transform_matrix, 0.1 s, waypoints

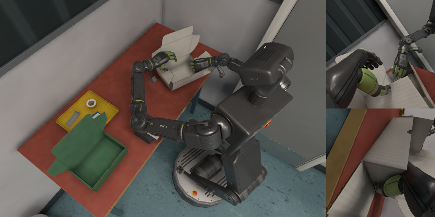R 527 -201 902, 76 -10 -64, 13 99 -1, 0, tips 16 39 124, 20 52 125, 4 51 126, -13 50 122, -27 50 109. L 519 13 1061, -3 -66 -75, 3 75 -66, 60, tips 16 -9 125, 20 -84 125, 4 -85 126, -13 -85 122, -28 -87 109. Base. Camera -99 580 1969, 39 -33 -86, -61 -79 3
right matrix: -0.635 0.126 0.762 0.527 0.077 0.992 -0.100 -0.201 -0.768 -0.005 -0.640 0.902; gripper: 0.000; thumb: 0.016 0.039 0.124; index: 0.020 0.052 0.125; middle: 0.004 0.051 0.126; ring: -0.013 0.050 0.122; little: -0.027 0.050 0.109
left matrix: -0.999 0.028 -0.034 0.519 0.043 0.750 -0.660 0.013 0.007 -0.661 -0.750 1.061; gripper: 0.060; thumb: 0.016 -0.009 0.125; index: 0.020 -0.084 0.125; middle: 0.004 -0.085 0.126; ring: -0.013 -0.085 0.122; little: -0.028 -0.087 0.109
base: 0.000 0.000 0.000

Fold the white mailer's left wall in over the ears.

right matrix: -0.621 0.117 0.775 0.529 0.068 0.993 -0.096 -0.203 -0.781 -0.007 -0.624 0.893; thumb: 0.018 0.060 0.115; index: 0.020 0.040 0.120; middle: 0.005 0.044 0.122; ring: -0.012 0.048 0.120; little: -0.027 0.049 0.109
left matrix: -0.999 0.030 -0.030 0.525 0.042 0.773 -0.633 0.061 0.005 -0.634 -0.773 1.065; thumb: 0.015 -0.009 0.124; index: 0.020 -0.085 0.125; middle: 0.004 -0.084 0.125
